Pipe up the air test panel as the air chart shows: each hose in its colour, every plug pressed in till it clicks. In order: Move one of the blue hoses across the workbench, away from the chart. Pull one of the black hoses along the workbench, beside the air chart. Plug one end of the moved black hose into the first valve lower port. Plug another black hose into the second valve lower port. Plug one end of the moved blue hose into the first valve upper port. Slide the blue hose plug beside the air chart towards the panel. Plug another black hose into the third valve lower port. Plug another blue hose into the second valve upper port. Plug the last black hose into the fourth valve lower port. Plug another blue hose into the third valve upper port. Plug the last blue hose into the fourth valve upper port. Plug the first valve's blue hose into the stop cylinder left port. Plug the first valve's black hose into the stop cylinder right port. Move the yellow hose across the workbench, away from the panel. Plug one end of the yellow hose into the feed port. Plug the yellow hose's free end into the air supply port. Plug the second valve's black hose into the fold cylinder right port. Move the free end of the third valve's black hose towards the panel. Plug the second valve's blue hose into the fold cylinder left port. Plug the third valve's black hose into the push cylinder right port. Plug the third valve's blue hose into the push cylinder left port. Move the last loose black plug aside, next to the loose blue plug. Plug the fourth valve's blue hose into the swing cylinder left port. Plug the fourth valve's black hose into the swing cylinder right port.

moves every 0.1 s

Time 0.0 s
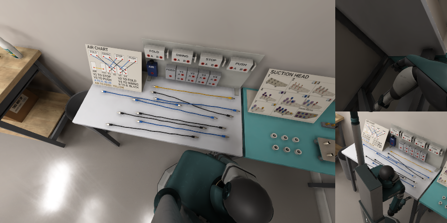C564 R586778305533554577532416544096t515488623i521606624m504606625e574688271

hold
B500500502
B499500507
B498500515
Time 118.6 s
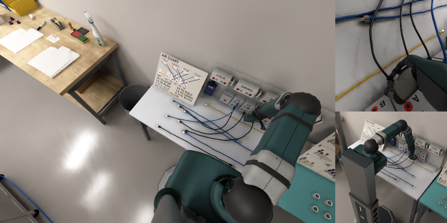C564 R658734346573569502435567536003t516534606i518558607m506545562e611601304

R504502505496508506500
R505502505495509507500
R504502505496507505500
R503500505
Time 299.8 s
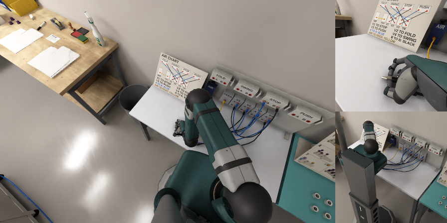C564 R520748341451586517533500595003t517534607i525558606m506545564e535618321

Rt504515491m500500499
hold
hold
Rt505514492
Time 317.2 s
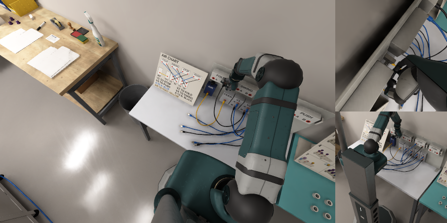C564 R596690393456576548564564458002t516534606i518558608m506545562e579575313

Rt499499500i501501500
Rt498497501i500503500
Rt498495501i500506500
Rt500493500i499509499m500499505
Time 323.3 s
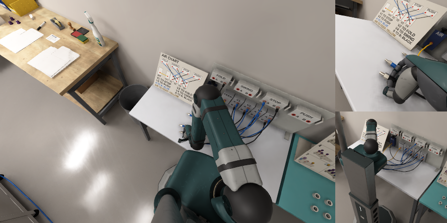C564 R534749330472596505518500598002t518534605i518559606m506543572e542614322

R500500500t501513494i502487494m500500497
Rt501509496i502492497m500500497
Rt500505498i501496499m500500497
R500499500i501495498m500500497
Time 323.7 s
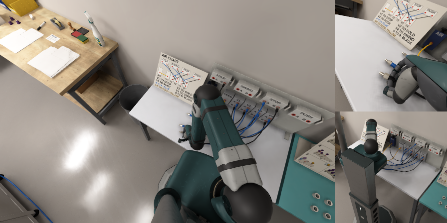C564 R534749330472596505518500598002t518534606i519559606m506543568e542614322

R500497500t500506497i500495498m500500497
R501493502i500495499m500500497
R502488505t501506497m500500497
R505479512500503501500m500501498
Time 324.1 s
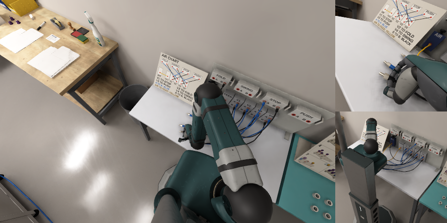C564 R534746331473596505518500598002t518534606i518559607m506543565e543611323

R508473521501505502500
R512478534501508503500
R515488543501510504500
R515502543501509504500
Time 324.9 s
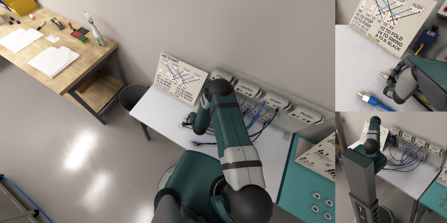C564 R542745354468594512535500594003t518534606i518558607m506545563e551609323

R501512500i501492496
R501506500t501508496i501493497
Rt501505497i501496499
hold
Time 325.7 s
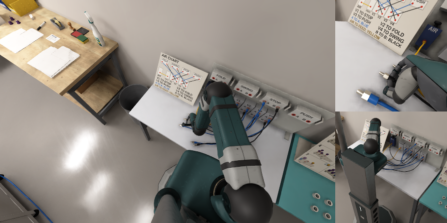C564 R542748354468594512536500593003t518534606i518559607m506545563e552612324

Rt500499500i501501500
Rt500496500i500503500
Rt500495500i500505500m500500501
Rt499491501i499510500m500499505
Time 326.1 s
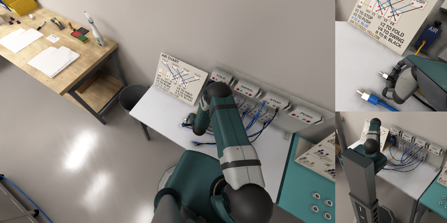C564 R542748354468594512536500593007t518531606i519561608m506545563e552612324

Ri499508500m500499506
Rt499497500i499504500m500500506
Ri499501500m500500506
Ri499500500m500499505
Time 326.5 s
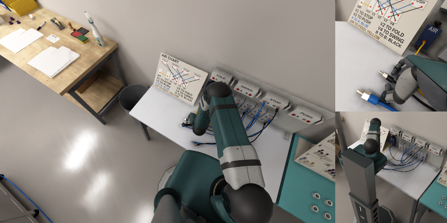C564 R542748354468594512536500593018t517524607i518570608m506544570e552612324

R500499500
R500495500m500500502
R500490499
R501484495
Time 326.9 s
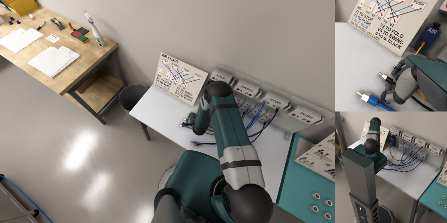C564 R542747354468594512536500593017t517524607i517570608m506544574e552610324

R501481489500499499500
R501482481499497498500t500503499i501497499m500500499
R501487473499496497500t500502500i500499500m500499500
R501492468499496497500t500504499i500497499m500500499
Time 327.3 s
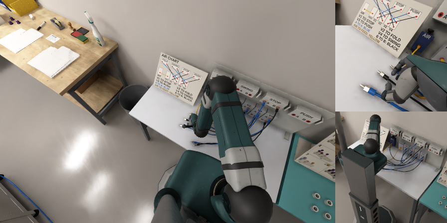C564 R543740348470595511533500594015t517526606i517568607m506544574e552603323

R501495467499496497500t500500501i500500501m500500501
R500497474499497498500t500502499i501497499m500500499
R500499483499498498500t500498500i500500501m500500501
R500500492t500502499i500497499m500500499
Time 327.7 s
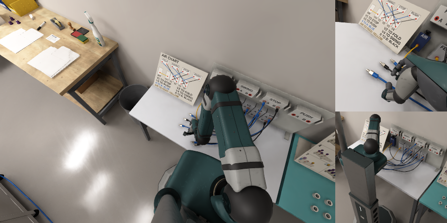C564 R543738336473596508528500596012t517528606i518566607m506543574e551602323

Rt500500501i500500501m500500501
R499500500500500500500
hold
R499501501i500499500
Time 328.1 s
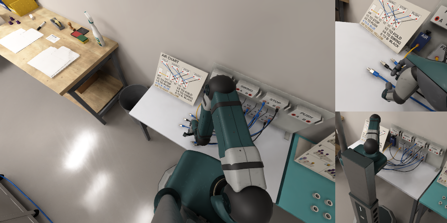C564 R543738335473596508528500596012t517528607i518566608m506543574e551602323

R494504504501502503500t500503499i500497499m500500499
R488508509502504506500t500500499i500499500m499500500
R481513514503505509500t500503499i500498499m500500499
R478516517504506510500t500501500i500500501m500500501
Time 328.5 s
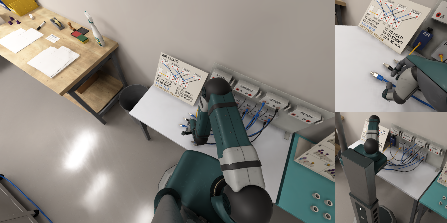C564 R538741339466593512532500595010t517529606i518564608m506543574e548607323

R483518513503505509500i499500500
R490518507502503505500i500501500
R496515503
R499510501t500499500
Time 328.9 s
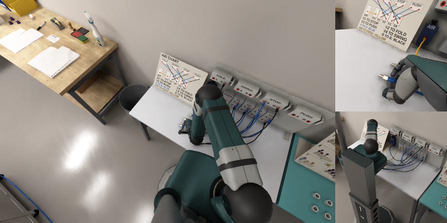C564 R533748343459590516537500593009t517530606i518565608m506543575e544616323

R500505500i500499500
Rt500504501i500496501
hold
Ri500496501
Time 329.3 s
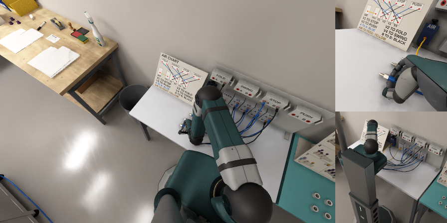C564 R533749343459590517537499593005t518532606i518562608m506543575e544616323

R500502499t499501500i500495500
Rt499501499i500497499m500500499
Rt500507496i501492496m500500497
Rt501513493i503487492
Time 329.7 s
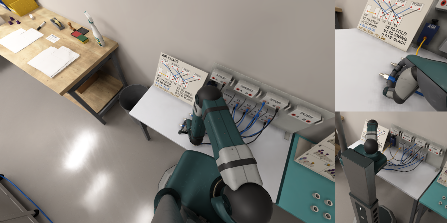C564 R533749343459590517537500593003t518533606i518560607m506543573e544616323

Rt501514493i503487493m500500497
Ri502487494m500500497
Rm500500497
Rm500500497
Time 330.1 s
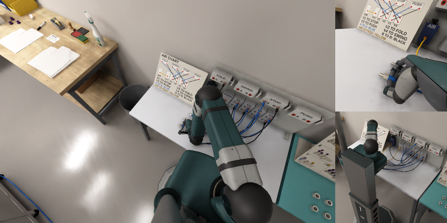C564 R533749343459590516537500593001t518535605i520558606m506543569e544616323

R500501499500501501500m500500497
R500501499502503504500
R500502499503506507500m500500497
R501503499504508509500
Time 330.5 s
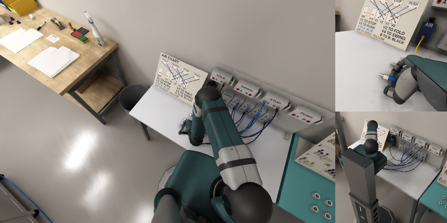C564 R532749343455587520541500591001t517535605i520558606m506543566e544618323

R501503499504508510500
R501502499503506506500m500501498
R501501500
R501496501
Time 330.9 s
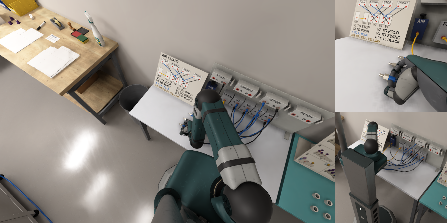C564 R533748343450582528548500588002t517535605i520558606m506544563e545621322

R502490501
R503480504500501500500t502512494i501489494m500501499
R505470506500502501500t502508497i500493497
R508465509497506503500t501505498i500495498
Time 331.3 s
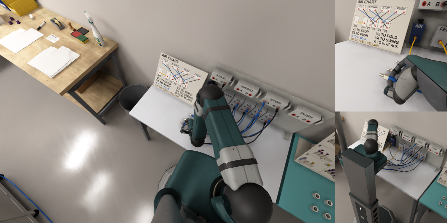C564 R534741345450582528550500587002t517534606i518558607m506545563e546613323

R511464512494509506500
R513464517490514509500t501508496i501494497
R516465519486519512500t502509495i502492496
R518466521484522514500t502511494i502491495
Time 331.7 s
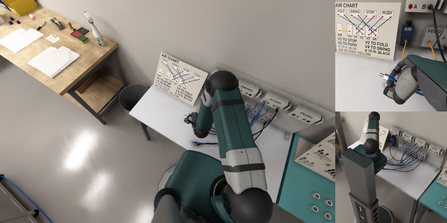C564 R539725351445579528564519574003t517534606i519558607m506545562e551593322

R519467521485524514500t502512493i502490494
R519468521487525514500t502513493i502489494
R520470521489526514500t502514493i502488494
R520472522490527514500t502515492i501487493
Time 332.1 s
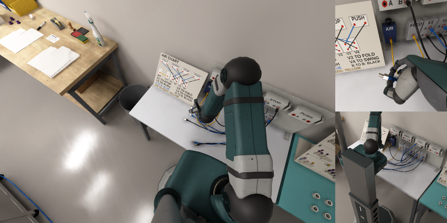C564 R545713359440573533578543546002t517534606i522558607m506545562e556575316

R519473522491527513500
R520472523492527512500
R521472524492528512500
R523472526492529511500
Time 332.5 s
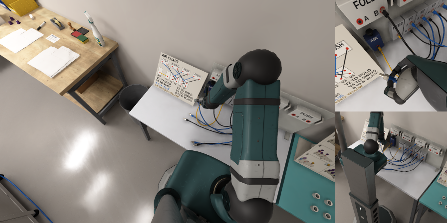C564 R554700370444566550577564502002t516535606i518558607m506545562e560565311

R524473528492528511500
R524475529493526509500
R523480529494523507500
R522489529496517505500
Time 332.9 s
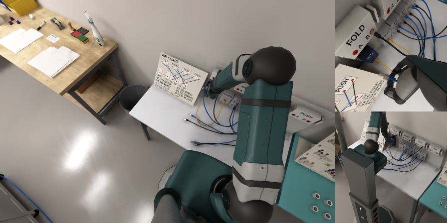C564 R564690383457565563562572468002t516535606i518558607m506545562e563562308

R520497527497511503500
R517503525499506501500
R515505523500503500500t503513493i502488493
R512505517t503509496i502492496
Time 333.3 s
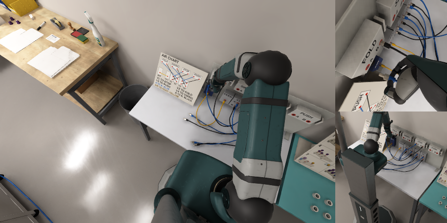C564 R572690394462565566556573460002t517535606i520558607m506545562e566568312

R508504511500501500500t503506497i500494497
R504502505
hold
hold
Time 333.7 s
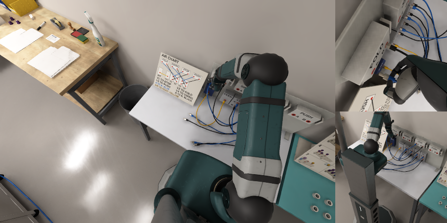C564 R574691397463565566556573459003t518534606i519558607m506545562e567571313

hold
hold
hold
hold
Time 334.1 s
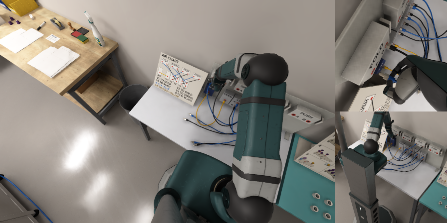C564 R574691397463565566556573459003t518534606i518558607m506545562e567571313

R501500502
R502500504499500500500
R502500504498501500500
R502500504497501500500
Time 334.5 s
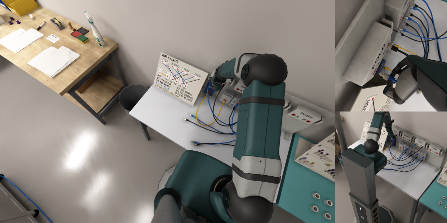C564 R574691398463566565555572458003t518534606i518558607m506545562e567572314

R502500504497500500500
R503500504498500500500
R503500504
R503500505
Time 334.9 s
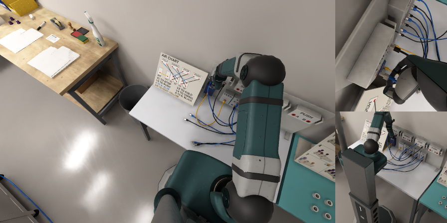C564 R575691400463568563555571456003t518534606i518558607m506545562e568574315

R503500504t500507497
R503500504499501500500
R503500505
R503500505
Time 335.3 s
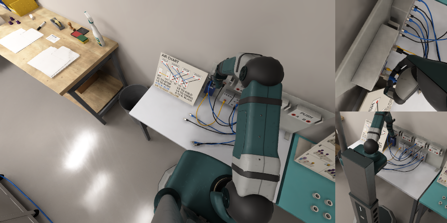C564 R577691401463569563554571455002t517534606i518558607m506545562e568575315

R503499505t502508497i502492496
R503499506t502509496i502491495
R503499505t502511495i502489494
R500500500t503512494i502488493
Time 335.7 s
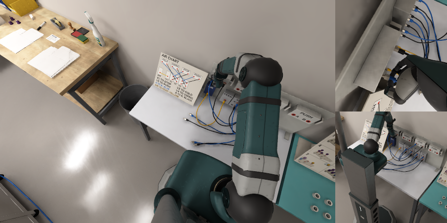C564 R577691403463569563554571455002t516535605i519558607m506545562e569576316

hold
Rt503512494
Ri499488493
hold
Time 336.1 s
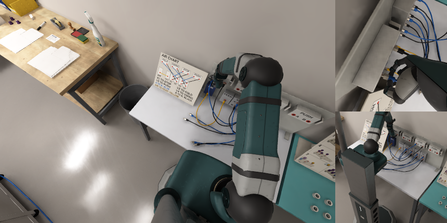C564 R577692402463569563554571455002t518535606i523558607m506545562e569576316

hold
R502497504t502514493i498487492
R502496506
R503497507
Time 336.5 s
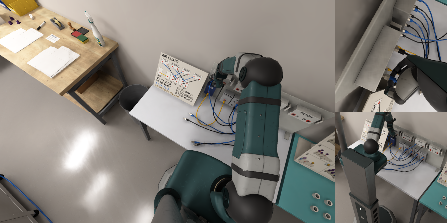C564 R577691403463569563554571455001t516535605i518558607m506545562e569576316

R503498507
R504498507501500500500
R504498508
R504498509
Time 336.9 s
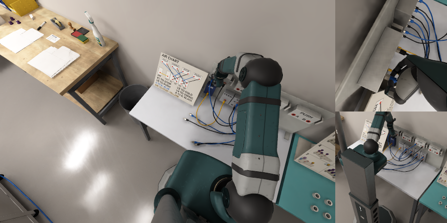C564 R578691404464568563554571455001t516536605i518558607m506545562e569577316

R504498509
R504498508
hold
R503498507
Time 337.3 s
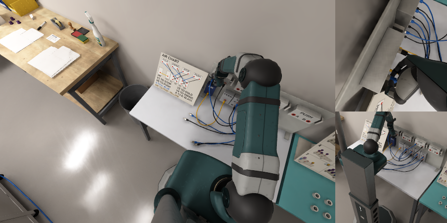C564 R579691405464569563554571455001t515536605i518558607m506545562e570578317

hold
hold
R502498504
R500499502
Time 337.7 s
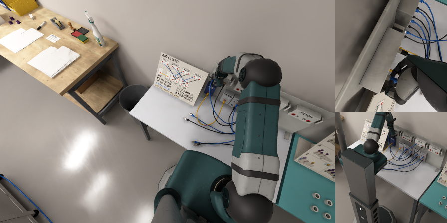C564 R579691405464568563554571455001t515536605i518558607m506545562e569578317

R500499500
R499499499t503510495i502490495
Rt501504498i501496498
Rt499499500i500501500
Rt499497500i499503500
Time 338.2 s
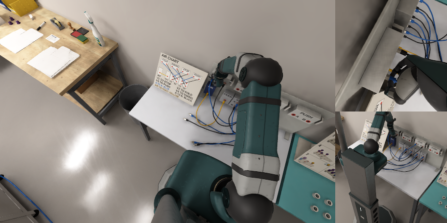C564 R578691404463568563554571455003t516535606i518559608m506545562e569577316

R500500500t499495499i499504499
Rt501493501i499507500m500499505
Rm500499506
Rt502498501m500500506
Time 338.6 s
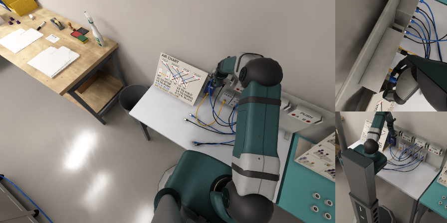C564 R578691404463568563554571455013t516528606i517566608m506544566e569577316

R500500499i500501500m500500506
R499499497t501500500m500499505
R497496493i500499500m500499504
R495490487
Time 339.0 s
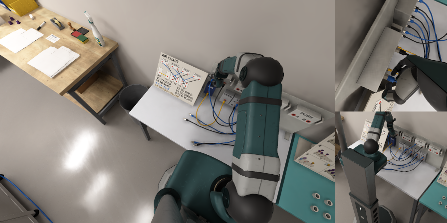C564 R577690402463568563554571455013t517527607i517567608m506544573e568575315

R493483482500499500500
R491478476501496499500m500500501
R490476473502493498500
R489482471504487496500
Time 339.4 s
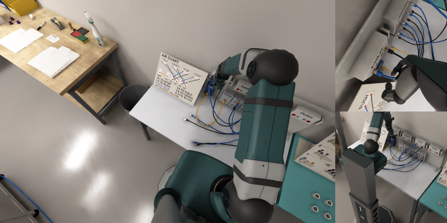C564 R574682393461567563558571460013t517527607i517566608m506543574e567563309

R487491471506482494500
R486499471508477492500
R486505470509474489500
R486511470509473488500
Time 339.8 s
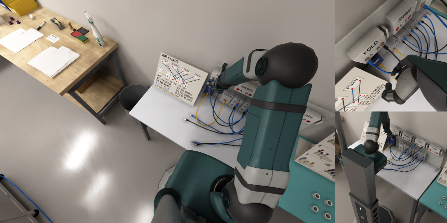C564 R568680380450566556574566488013t517527607i517566608m506543574e565555302

R486516471509474488500
R485525471509475487500
R485533471509475486500
R486536471509475485500
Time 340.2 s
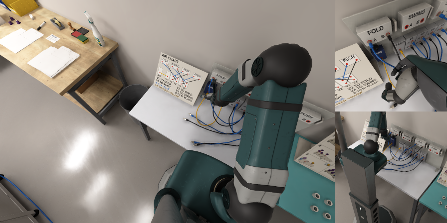C564 R562690368444570544583549526013t517527607i517566608m506543574e564558305

R487536472509477485500
R487538474508479486500
R486540475508481487500
R488541477507484489500
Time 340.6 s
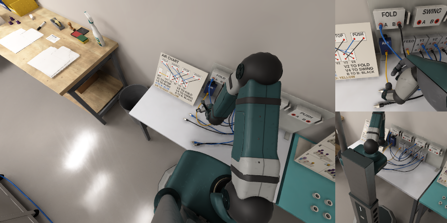C564 R557707356447577536578527557013t517527607i517566608m506543574e563573315

R489541479506487490500
R489541479505488491500
R489542479505487491500
R490540480505488491500
